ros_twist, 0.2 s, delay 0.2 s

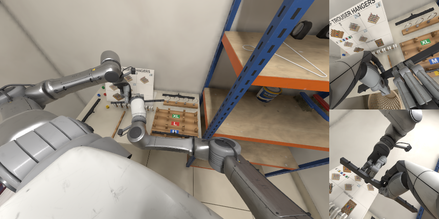R 399 407 1127, 62 51 -59, 46 38 81, 5, tips 17 39 134, 25 61 136, 6 61 135, -11 60 132. L 371 451 1118, -39 -40 -83, -62 -55 56, 11, tips 17 -32 122, 19 -70 124, 7 -48 68, -11 -47 60. Base. Head 33 51. Camera 118 47 1593, 53 34 -78, 55 -84 0

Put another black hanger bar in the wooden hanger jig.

right_twist: {linear: {x: 0.017, y: -0.023, z: -0.020}, angular: {x: -0.05, y: 0.08, z: -0.02}}
right_gripper: {position: 0.000}
right_thumb: {thumb_x: 0.000, thumb_y: -0.022, thumb_z: 0.006}
right_index: {index_x: 0.005, index_y: 0.012, index_z: 0.002}
right_middle: {middle_x: 0.000, middle_y: 0.005, middle_z: 0.001}
right_ring: {ring_x: 0.000, ring_y: 0.005, ring_z: 0.001}
left_twist: {linear: {x: -0.003, y: 0.112, z: 0.011}, angular: {x: 0.14, y: -0.03, z: 0.25}}
left_gripper: {position: 0.025}
left_thumb: {thumb_x: 0.000, thumb_y: 0.000, thumb_z: 0.000}
left_index: {index_x: -0.001, index_y: 0.005, index_z: 0.000}
left_middle: {middle_x: 0.000, middle_y: 0.002, middle_z: 0.023}
left_ring: {ring_x: 0.000, ring_y: 0.007, ring_z: 0.016}
cmd_vel: {linear: {x: 0.000, y: 0.000}, angular: {z: 0.00}}
head: {pan: 0.00, tilt: 0.00}
